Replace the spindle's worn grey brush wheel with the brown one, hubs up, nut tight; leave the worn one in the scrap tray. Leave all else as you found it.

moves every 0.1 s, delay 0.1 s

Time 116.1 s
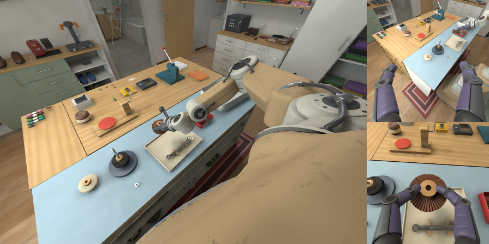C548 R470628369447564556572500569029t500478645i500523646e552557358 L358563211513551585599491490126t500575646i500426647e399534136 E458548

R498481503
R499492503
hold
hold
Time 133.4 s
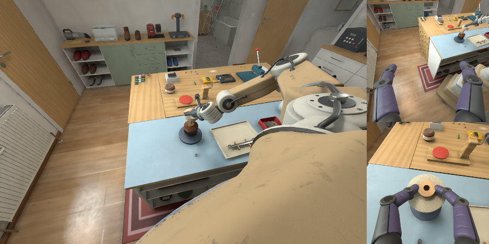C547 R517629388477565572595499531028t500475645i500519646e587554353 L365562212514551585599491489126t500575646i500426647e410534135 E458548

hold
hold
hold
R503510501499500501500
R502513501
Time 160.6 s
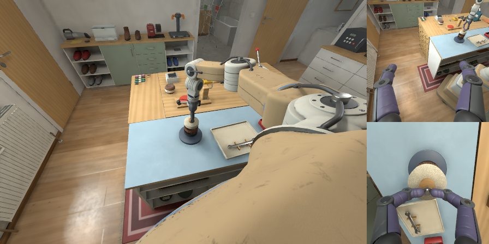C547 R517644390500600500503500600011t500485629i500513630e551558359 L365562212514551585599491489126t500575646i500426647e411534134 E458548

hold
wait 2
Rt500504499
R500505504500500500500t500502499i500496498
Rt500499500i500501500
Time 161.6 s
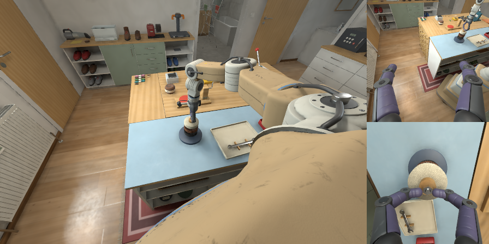C547 R517645390501600501464500593023t500479629i500519630e551557359 L365562212513551585599491489126t500575646i500426647e410534134 E458548

R498503504499443500500i500503500
R499504504499443500500t500501501
R499504504499445500500
R498504504499445500500e502487503
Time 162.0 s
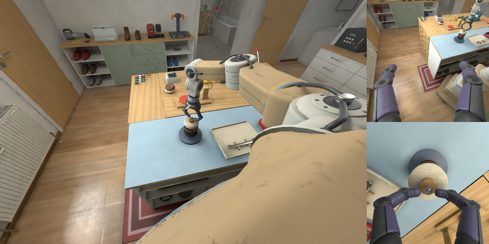C547 R517645390500600501407500538024t500480630i500520630e551555359 L365562212514551585599491489126t500575646i500426647e410534134 E458548

R499504504499445499500
R499504503499444499500
R499504504499443500500
R499503505499445500500
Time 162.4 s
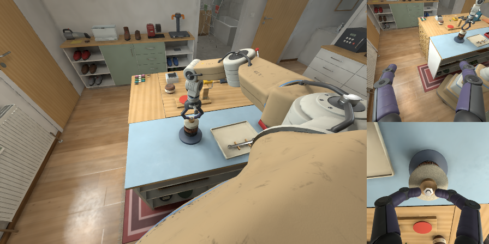C547 R517645390500600501409500459024t500480630i500520630e551552360 L365562212514551585599491489126t500575646i500426647e411534134 E458548

R499504504499444500500
R498504504499444500500
R499504503499444499500
R499503503499445499500
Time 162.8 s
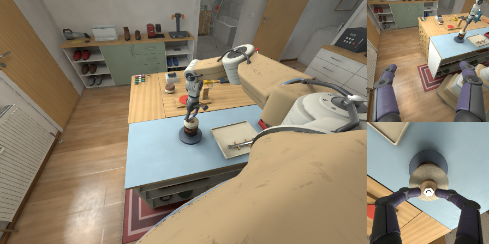C547 R517645389501600500466500406024t500480630i500520630e550550360 L365562212513551585599491489126t500575646i500426647e410534134 E458548

R499503503499444500500
R499503504499444500500
R499504504500444500500
R499504504500443500500e502489502
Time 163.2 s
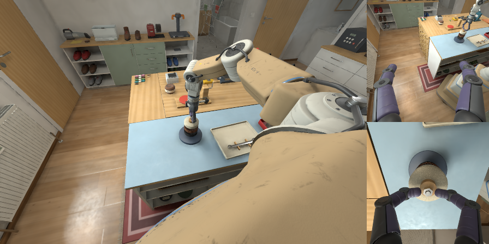C547 R517645389500600501545500411024t500480630i500520630e549547360 L365562212514551585599491489126t500575646i500426647e410534134 E458548

R500504504499444500500e504495501
R500504504499445500500e503495502
R499504504499445500500e502493501
R498504503499445500500e501491501
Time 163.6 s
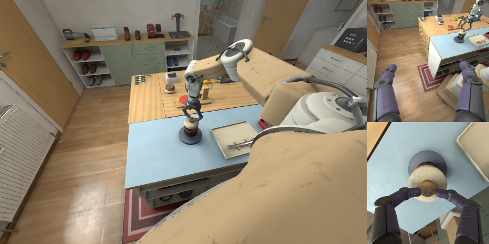C547 R517645389500600500592500461024t500480630i500520630e549547360 L365562212513551585599491489126t500575646i500426647e410534134 E458548

R499503504500445500500e503491502
R499503504500445500500e503491502
R500504503499448500500e502491502
R499504503499467499500e501493500
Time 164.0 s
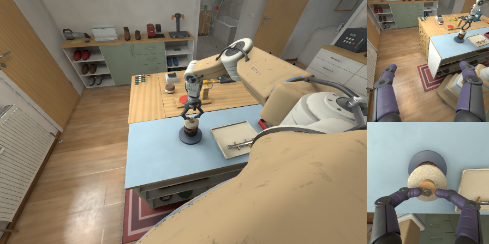C547 R517645389500600500593500538024t500480630i500520630e549547360 L365562212513551585599491489126t500575646i500426647e410534134 E458548

R499503504499488500500
R499503504500498500500
hold
hold
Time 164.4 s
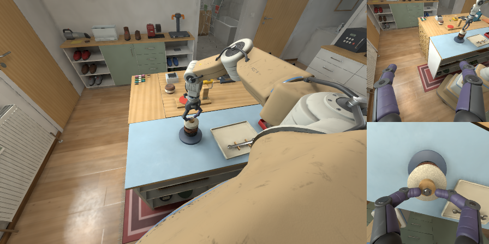C547 R517645389500600501588499548024t500480630i500520630e549547360 L365562212514551585599491489126t500575646i500426647e410534134 E458548

Rt500505500i500495501
hold
Ri500495500
Rt500498500i500494500
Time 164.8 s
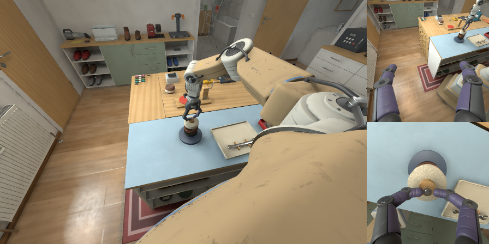C547 R517645389500600501588499548016t500484631i500516631e549547360 L365562212513551585599491489126t500575646i500426647e411534134 E458548

Ri500494499
Rt500499499i500499499
Rt500503499i500497498
Rt500505497i500494496
R499504503499504500500t500506497i500492495
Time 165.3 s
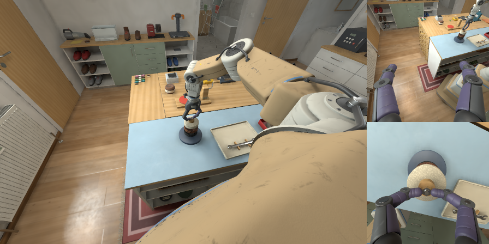C547 R517645389500600501588499548014t500483630i500513630e549547360 L365562212513551585599491489126t500575646i500426647e410534134 E458548

R499504504499522500500
R499504504499543500500t500505498i500491496
R499504504500554500500
R498504504500556500500
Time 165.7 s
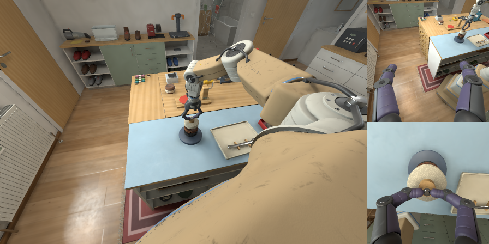C547 R517645389500600500600500509012t500484629i500512630e550549360 L365562212514551585599491489126t500575646i500426647e410534134 E458548

R498504505499556500500
R498504505499557500500
R498504505500556499500
R499505505500556500500
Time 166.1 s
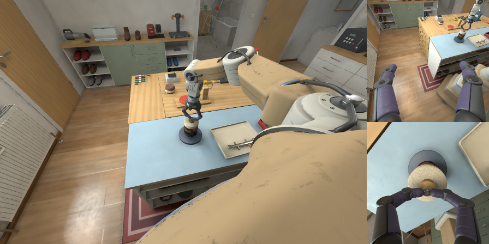C547 R517645389500600500576500435011t500484629i500513630e551553360 L365562212513551585599491489126t500575646i500426647e410534135 E458548

R499505505500556500500
R499505506499557500500
R499505506499556500500
R499505506500555500500
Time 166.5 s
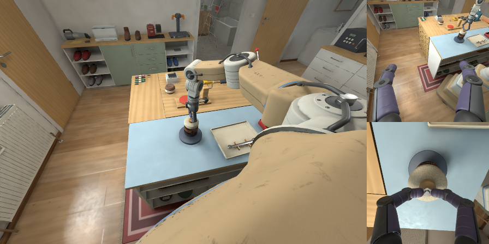C547 R517645389500600500505500400011t500485629i500513630e551556360 L365562212513551585599491489126t500575646i500426647e410534135 E458548

R499504506500556500500e504500502
R499505506499557500500
R500505506499556500500
R500505506499556500500e505501500
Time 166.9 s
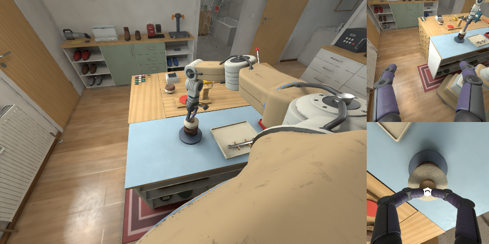C547 R517645390500600500425500434011t500485629i500513631e552557359 L365562212513551585599491490126t500575646i500426647e411534135 E458548

R500505506499556499500e503498500
R500505506500556499500e503496501
R500505506500556500500e505496502
R500505505500556500500e506497501
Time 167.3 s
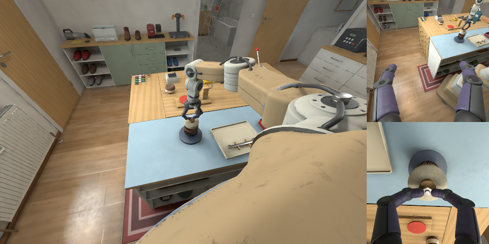C547 R517645390501600501400501498011t500485629i500513631e551557359 L365562212513551585599491490126t500575646i500426647e411534134 E458548

R500505505499557500500e505500500
R500505505499556500500e504497501
R500505505499556500500e504498501
R500505505499557500500e506497500
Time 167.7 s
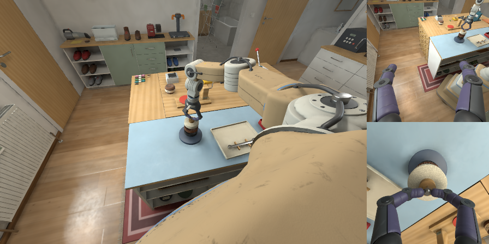C547 R517645390500600501437500578011t500485629i500513630e551558359 L365562212513551585599491489126t500575646i500426647e411534134 E458548

R500505504500557500500e505499502
R500505504500552500500
R500505504499534500500
hold
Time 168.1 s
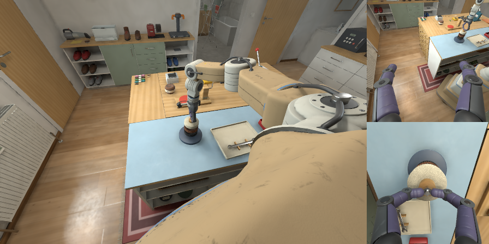C547 R517645390500600501498499600011t500485629i500513630e552558359 L365562212514551585599491489126t500575646i500426647e411534134 E458548

Rt500504499i500490494
hold
Rt500503499i500492496
R500505504499500499500t500501500i500497499
Rt500499500i500501500
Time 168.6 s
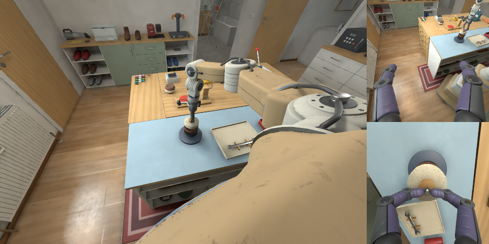C547 R517645390500600500503500600011t500485629i500513630e551559358 L365562212514551585599491489126t500575646i500426647e411534134 E458548

Rt500497500i500503500
R499505504500495500500t500495500i500505500
R498505504499477500500t500494500i500507500
R498504505499457500500t500498501i500505500
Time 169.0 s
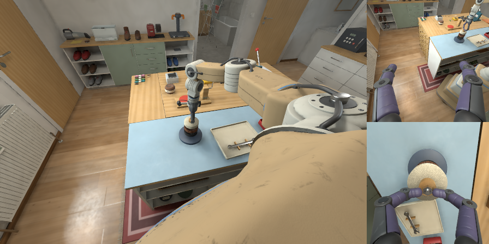C547 R517645389501600501490499600022t500479629i500518631e551558359 L365562212513551585599491489126t500575646i500426647e410534134 E458548

R498503505499447500500i500502500
R498503504499444500500
R498504504499444500500
R499504504499444500500
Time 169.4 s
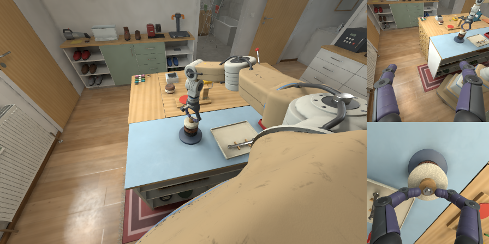C547 R517645389500600501423500564024t500479630i500520631e551556359 L365562212514551585599491489126t500575646i500426647e410534134 E458548

R499504504499444499500e502487502
R499504504499444499500
R498504504499445500500
R499504504499444500500
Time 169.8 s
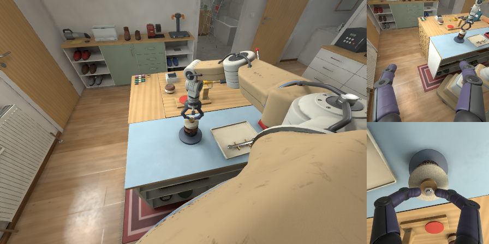C547 R517646389500600501402500478024t500479630i500520631e551554359 L365562212514551585599491489126t500575646i500426647e411534134 E458548

R499503504499445499500
R499503504499445499500
R499504504499445500500
R499504504499444500500
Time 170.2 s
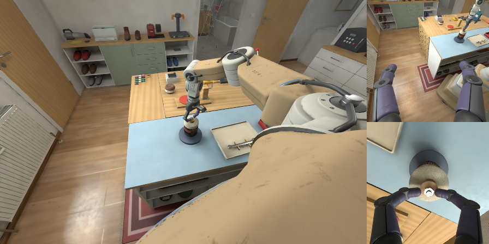C547 R517645390500600501448501414024t500479630i500520631e550551360 L365562212513551585599491489126t500575646i500426647e411534134 E458548

R499504504499444500500e500484502
R498503503499445500500e499482502
R499503503499445499500
R499503503499446499500e501490500
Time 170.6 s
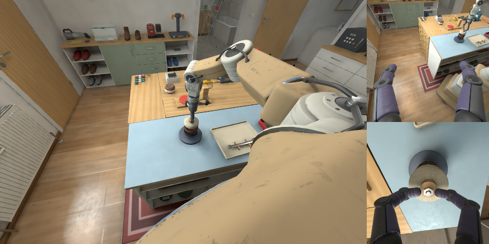C547 R517645389500600500516500401024t500479630i500520631e549547360 L365562212514551585599491489126t500575646i500426647e410534134 E458548

R499504504499445500500
R500504504499444500500e505494500
R499503504499445500500e504493500
R499504504499444500500e503493500
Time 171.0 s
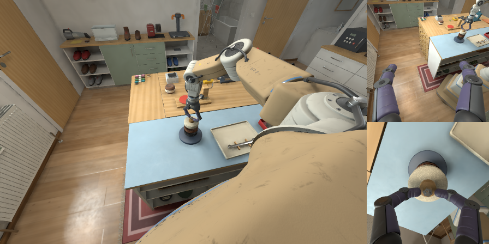C547 R517645389501600500582500443024t500479630i500520631e549547360 L365562212513551585599491489126t500575646i500426647e410534134 E458548

R499504504499444500500e502493501
R499503504500444500500e504492502
R499504503500444500500e505491501
R499504503499448500500e501490502
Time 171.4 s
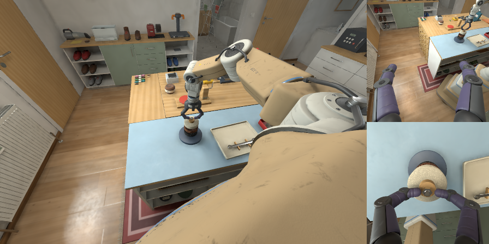C547 R517645389500600501596499529024t500479630i500520631e549547360 L365562212514551585599491489126t500575646i500426647e410534134 E458548

R499503504499466500500
R499503504499487500500
hold
hold
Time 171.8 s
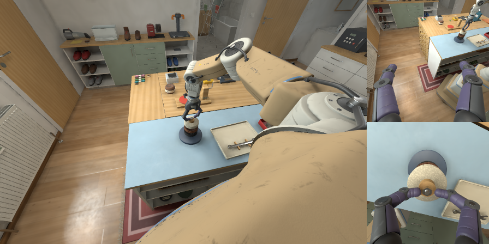C547 R517645389500600500588500548024t500479630i500520631e549547360 L365562212514551585599491489126t500575646i500426647e410534134 E458548

hold
hold
R499504504
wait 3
Rt500506500i500495500
hold
Ri500495500
Rt500498500i500495500
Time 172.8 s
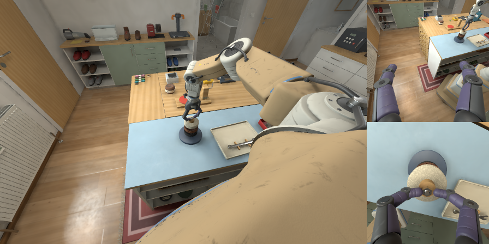C547 R517645389500600500588500548016t500484631i500516631e549547360 L365562212514551585599491489126t500575646i500426647e410534134 E458548

Ri500495500
Rt500500499i500499499
Rt500504498i500497498
Rt500507497i500494496
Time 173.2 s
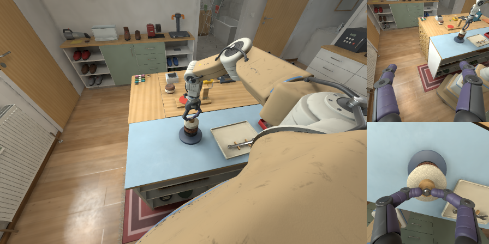C547 R517645390500600500588500548014t500482630i500513630e549547360 L365562212513551585599491489126t500575646i500426647e410534134 E458548

R498504504500512500500i500493496
R499504504500533500500t500506497i500492496
R499503504499550500500
R499504504499556500500i500491496
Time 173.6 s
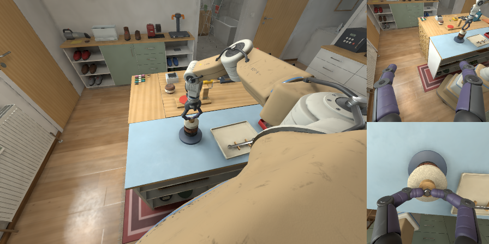C547 R517645390500600500600500499012t500485629i500513630e549549360 L365562212513551585599491489126t500575646i500426647e410534134 E458548

R499504504500556500500
R499504505500557499500
R498504505499556500500
R498504505499556500500
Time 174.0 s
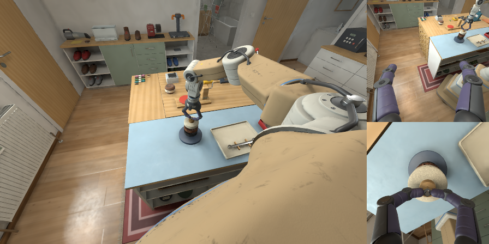C547 R517645390500600501575500434012t500485629i500513630e550552360 L365562212513551585599491489126t500575646i500426647e410534135 E458548

R498504505499555500500
R498504505500556500500
R498504505500556500500
R498505506500557500500
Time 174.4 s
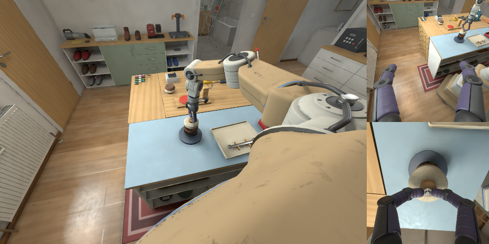C547 R517645390500600501496501400011t500485629i500514631e551555360 L365562212513551585599491489126t500575646i500426647e410534135 E458548

R498505506499557500500
R498504506499557500500
R499505506499556500500t500504499i500489494e503500501
R499505506500556500500
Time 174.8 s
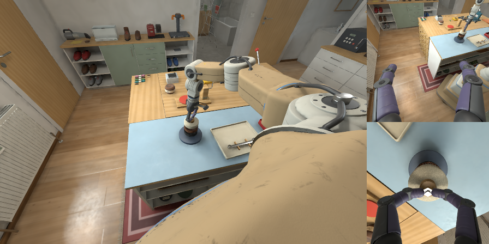C547 R517645390500600500432500427011t500486629i500514631e551557359 L365562212513551585599491490126t500575646i500426647e410534135 E458548

R499505506500557500500
R499505506499557500500e504499500
R499505506499555500500e503496501
R499505506499556500500e504496501
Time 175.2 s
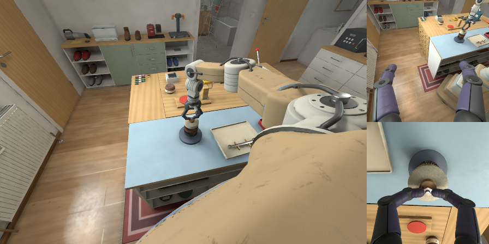C547 R517645390500600501400500508011t500486629i500514631e551558359 L365562212513551585599491490126t500575646i500426647e410534135 E458548

R499505506499557500500e504497501
R499505506499557500500e505498500
R499505506500556500500e506497501
R500505506500556500500e507498501
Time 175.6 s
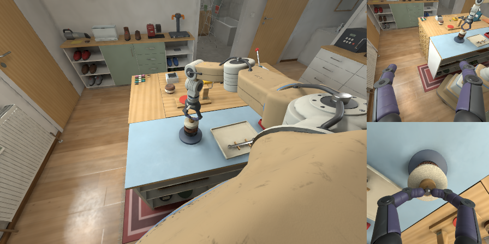C547 R517645390500600501430500571011t500485629i500513630e551558359 L365562212513551585599491490126t500575646i500426647e411534135 E458548

R500505505499556500500e506497501
R500505505499557500500e506499500
R500505505499545500500e506501500
R499505505500523500500e506499501
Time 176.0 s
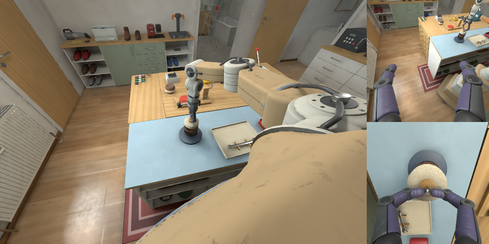C547 R517645390500600500501500600011t500485630i500513630e551559359 L365562212513551585599491489126t500575646i500426647e411534134 E458548

hold
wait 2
Rt500502499i500495497
R499505505499500500500t500501500i500499500
Rt500498500i500502500
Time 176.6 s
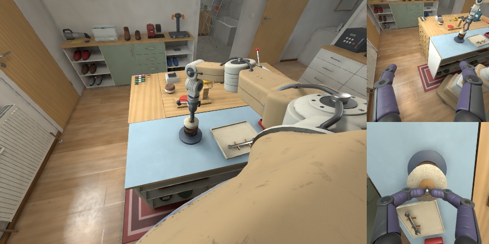C547 R517645390500600501504499600012t500484630i500513630e551558359 L365562212513551585599491489126t500575646i500426647e410534134 E458548

R499506504499495499500t500496500i500505500
R499506504499476499500t500494500i500507500
R498504504499457500500t500495500i500506500
R498503504499447500500t500499500
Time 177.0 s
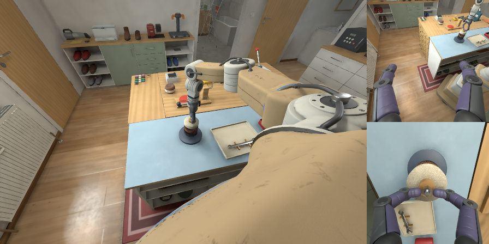C547 R517645390500600501463499593025t500478630i500519630e551558359 L365562212514551585599491489126t500575646i500426647e410534134 E458548

R499504504499445500500i500501500
R499504504499444499500
R499504505499443499500
R498504504499444500500
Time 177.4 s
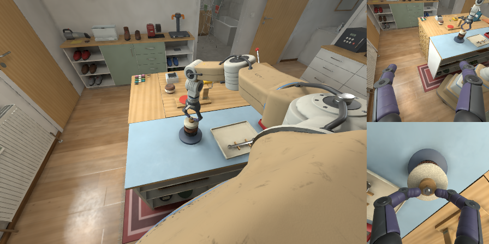C547 R517646390501600501411500546024t500479630i500520630e551556359 L365562212513551585599491489126t500575646i500426647e410534134 E458548

R498503504499445500500
R499504504499445499500e501484502
R499504504499445499500e500485502
R499504503499444499500
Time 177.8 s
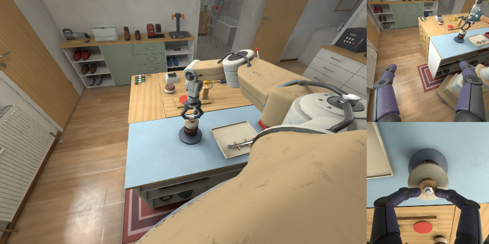C547 R517646390500600501409501460024t500479630i500520630e550553360 L365562212514551585599491489126t500575646i500426647e410534134 E458548

R499504504499443500500
R499503504499444500500
R499503504499445500500
R499504503499445499500
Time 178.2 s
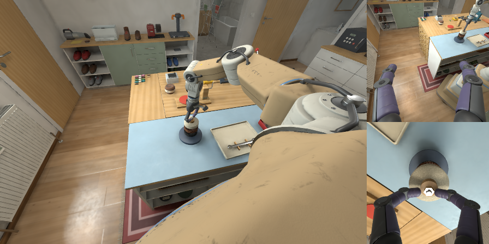C547 R517646390500600501458500409024t500479630i500520630e550550360 L365562212513551585599491489126t500575646i500426647e410534134 E458548

R499504503499445499500
R499504504499444500500
R499503504499445500500e503490501
R499503504499444500500e504492500
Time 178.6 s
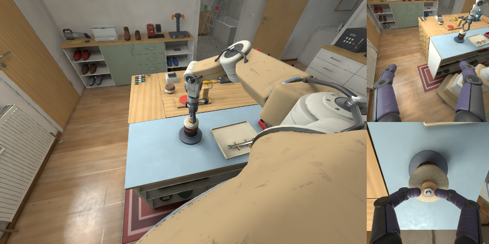C547 R517646390500600500544500410024t500479630i500520630e549548360 L365562212513551585599491489126t500575646i500426647e411534134 E458548

R499504504500445500500e504491501
R499504504500444500500e504492501
R499504504499444500500e502493501
R500503504499444499500e502494501
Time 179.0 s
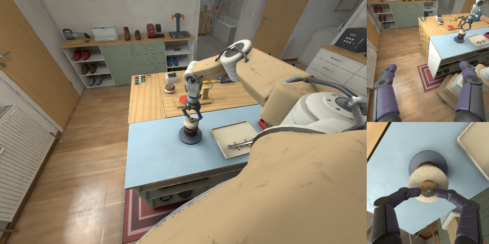C547 R517646390500600500592500460024t500479630i500520630e549548360 L365562212514551585599491489126t500575646i500426647e410534134 E458548

R499503504499443500500e502493502
R499504504499445500500e502491501
R499504504499448500500e502492501
R499504503500467500500e504492502
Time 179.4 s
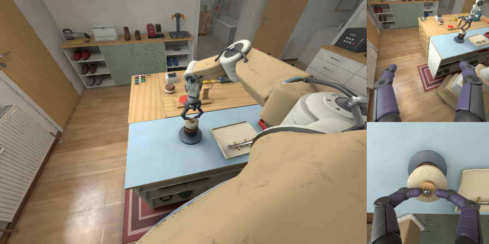C547 R517646390500600500593500537024t500479630i500520630e548548360 L365562212514551585599491490126t500575646i500426647e410534134 E458548

R499503503500486500500e505491501
hold
hold
Rt500505500i500495500
hold
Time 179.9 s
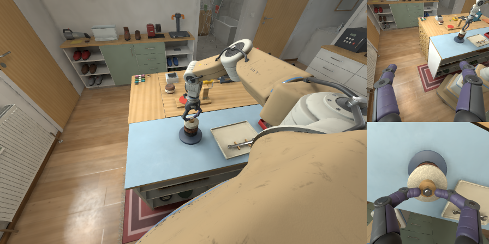C547 R517645390500600501588500548022t500480630i500519630e549548360 L365562212513551585599491489126t500575646i500426647e410534134 E458548

R499504504t500504500i500495500
Rt500503500i500495500
Rt500498500i500495500
Rt500499499i500499499
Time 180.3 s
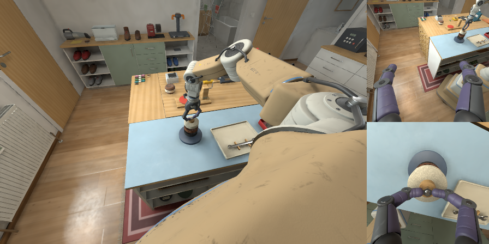C547 R517645390500600501588499548014t500483630i500514631e549548360 L365562212514551585599491489126t500575646i500426647e410534134 E458548

Rt500502498i500496497
Rt500505497i500494496
R499504503499504500500t500505497i500493496
R499504504499523500500t500506498i500492497
R499504504499544500500t500505499
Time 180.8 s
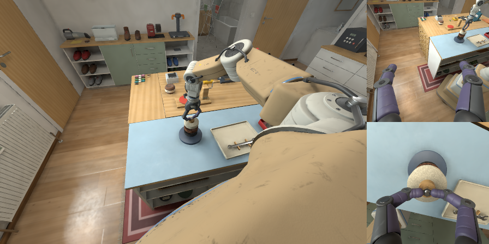C547 R517646390500600500593500537012t500484629i500513629e549548360 L365562212514551585599491489126t500575646i500426647e410534134 E458548

R499504504500556500500
R499504504500558499500
R499505504499558500500i500491496
R498505504499557500500
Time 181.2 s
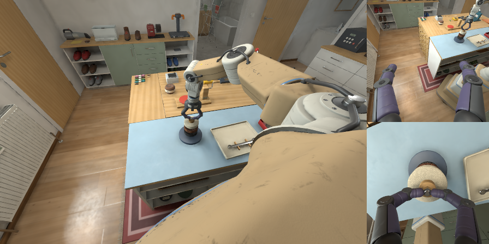C547 R517645390501600501595500468011t500485629i500513630e550552360 L365562212513551585599491489126t500575646i500426647e410534134 E458548

R498505505500558500500
R498505505500557500500
R498505505500558500500
R498505505499558500500
